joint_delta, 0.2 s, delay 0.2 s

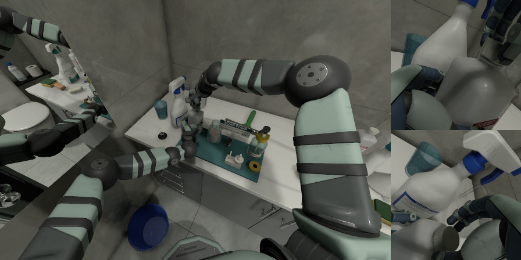R joints 128 15 39 78 33 -14 -32, 645 -125 177, -1 -1 -100, 97 24 -1, 37, tips 12 14 104, 20 63 105, 5 64 105, -8 33 53. L joints 76 3 72 75 -14 62 -8, 642 -124 93, 64 -72 -27, -75 -66 -2, 58, tips 15 -4 104, 18 -76 105, 4 -75 105, -10 -75 102. Torso joints 734. Base. Head -12 48. Camera 131 -18 605, 65 -14 -75, -21 -98 0

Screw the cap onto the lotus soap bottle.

R437530452353262207150499t500500500i500501500m500500500r500500501 L497500502498504497500485t498470495i499516500m499510499r500504500 B500500500
